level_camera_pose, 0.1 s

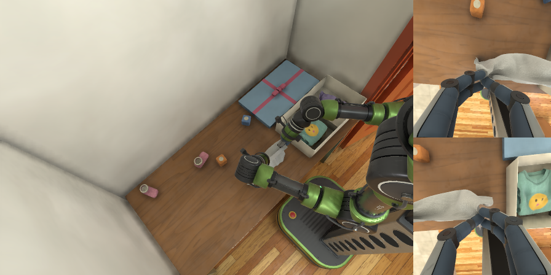R 189 1044 462, -8 99 8, 75 0 66, 0, tips 0 -6 145, 12 3 146, -12 4 146. L 52 1044 337, -8 99 8, 75 0 67, 0, tips 0 8 143, 12 -3 145, -12 -3 144. Base. Camera 1257, -13 89 43, 99 15 0
R547761365492599508575500566000t500500500i500500500m500500500 L513761334492599508575500567000t500500500i500500500m500500500 B500500500

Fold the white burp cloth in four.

R543763370494600507575500566000t500523487i500483491m500483491 L509764339494600507575500567000t500482490i500515493m500512494
